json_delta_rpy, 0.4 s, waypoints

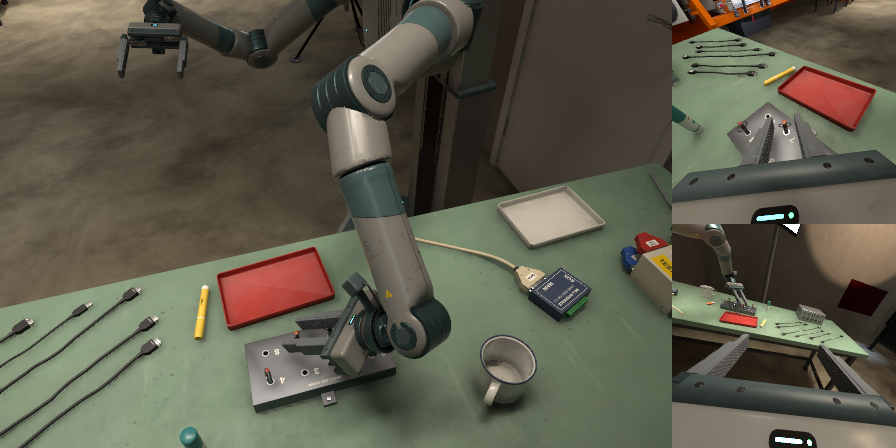R 696 -106 248, 25 94 -22, 96 -23 13, 128. L 570 633 68, 56 -58 -59, -72 -69 0, 38. Camera 637 1089 786, -22 -67 -71, -93 36 -5

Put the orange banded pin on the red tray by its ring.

{"right": {"position": {"x": 0.0, "y": -0.2, "z": -0.1}, "rotation": {"roll": 0.1, "pitch": -0.1, "yaw": 0.0}}, "left": {"position": {"x": 3.6, "y": -3.9, "z": -10.9}, "rotation": {"roll": 0.1, "pitch": 0.0, "yaw": 0.1}}}
